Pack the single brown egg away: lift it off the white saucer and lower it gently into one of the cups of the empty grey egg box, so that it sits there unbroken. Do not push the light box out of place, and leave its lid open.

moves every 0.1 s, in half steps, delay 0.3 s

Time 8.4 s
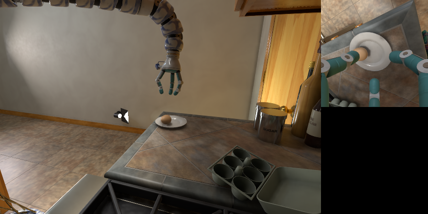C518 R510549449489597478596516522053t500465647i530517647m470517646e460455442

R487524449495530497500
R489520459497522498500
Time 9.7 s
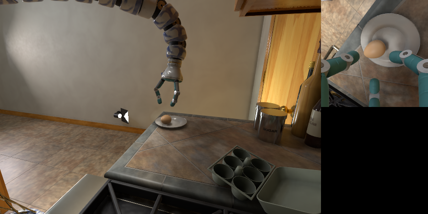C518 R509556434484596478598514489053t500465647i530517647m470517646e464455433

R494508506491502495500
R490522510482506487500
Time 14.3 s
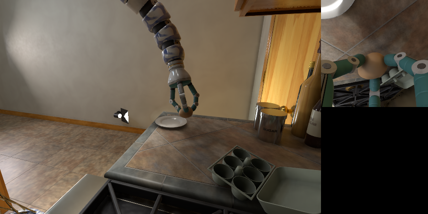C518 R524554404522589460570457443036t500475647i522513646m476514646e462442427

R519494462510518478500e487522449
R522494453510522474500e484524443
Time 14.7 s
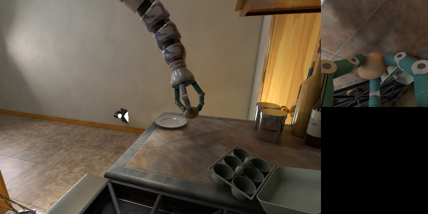C518 R528553398528587460560452436036t500475647i522513646m476514646e461443421

R531496446513526468500e482534430
R530496448513526468500e489534439
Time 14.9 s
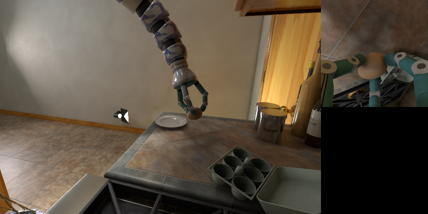C518 R530552394532586461552450431036t500475647i522513646m476514646e459445417

R531496446512526467500
R533496441512526467500
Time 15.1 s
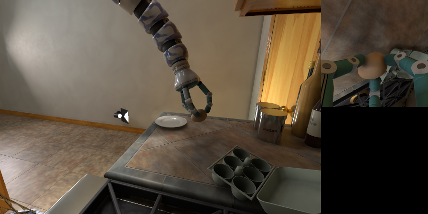C518 R533552389536585461542448425036t500475647i522513646m476514646e457447411

R535498437512526466500
R536500436512528466500
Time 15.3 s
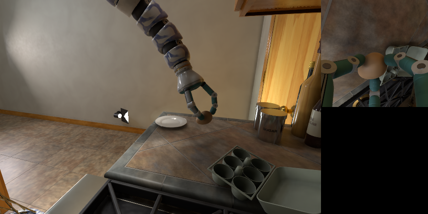C518 R536552385541583461531448420036t500475647i522513646m476514646e456450406

R536504433512528466500
R538506429512528466500
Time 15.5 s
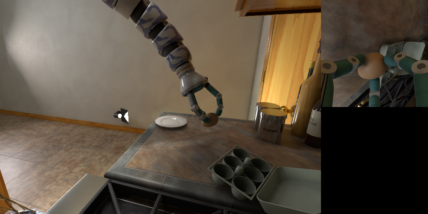C518 R539552380546580461519448417036t500475647i522513646m476514646e455453401

R540506429512526467500m513490494
R538510432511524469500
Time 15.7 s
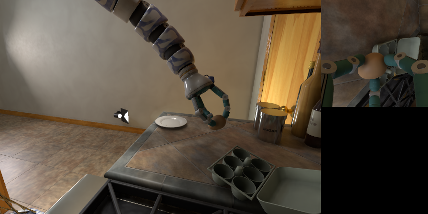C518 R543552374550577460507450414036t500475647i522513646m476514646e455456395

R536510440508518474500
R527510449506514481500
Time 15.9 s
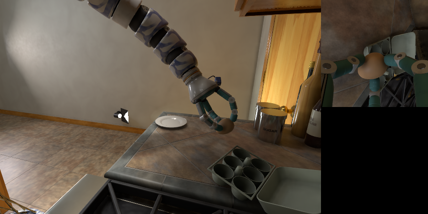C518 R546553368554573458494453412036t500475647i522513646m476514646e454462389

R514508467
R504502484501504494500
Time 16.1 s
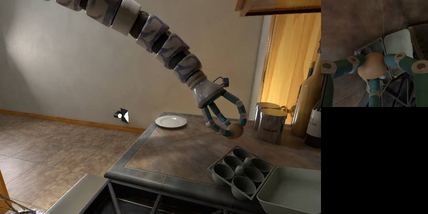C518 R550554362557570456483458411036t500475647i522513646m476514646e453470384

R498500496
hold
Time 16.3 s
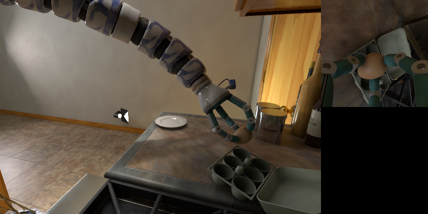C518 R553555357559567455476461411036t500475647i522513646m476514646e453476380

hold
R497496501
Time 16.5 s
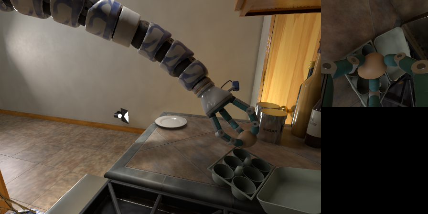C518 R554555355560566454474462411036t500475647i522513646m476514646e453478379

hold
hold
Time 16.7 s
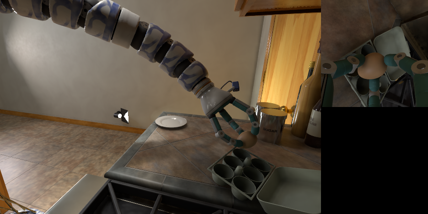C518 R554556354560566454473462411036t500475647i522513646m476514646e452479379

R496494502
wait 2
R497496501
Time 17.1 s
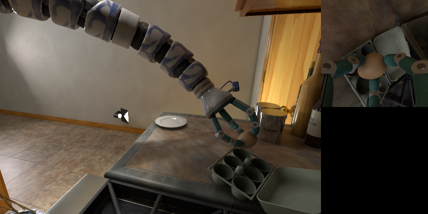C518 R554556354560566454473462411036t500475647i522513646m476514646e452479379

hold
hold
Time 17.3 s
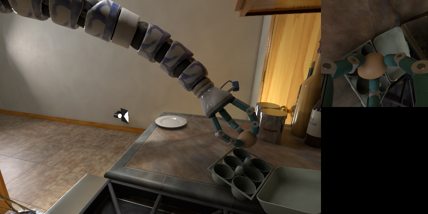C518 R554555354560566454473462411036t500475647i522513646m476514646e452479379

R497508505
R496518507t499511495i490494496m514491493
R496528507501498503500
R495528504e508524502
R494526503e508520502
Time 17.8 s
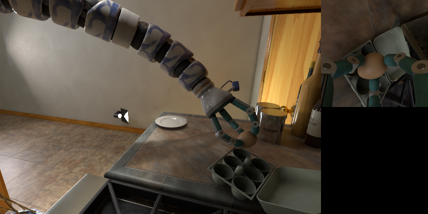C518 R554556355560566454473462411036t500475647i522513646m476514646e452479379

R494524506e504526505
R493522505e502524504
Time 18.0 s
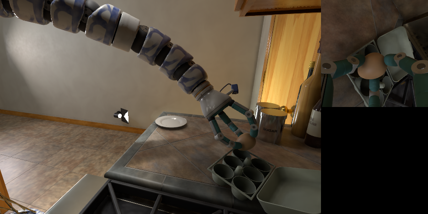C518 R554558355560566455474462411036t500475646i522513646m476514646e452482380

R494520503
R492518502
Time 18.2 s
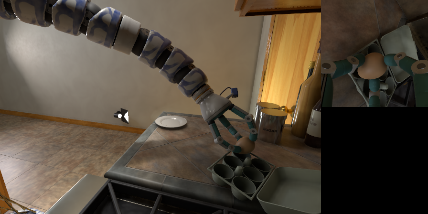C518 R554561355559567455475462411036t500475646i522513646m476514646e453483380

R493514505
R492510507
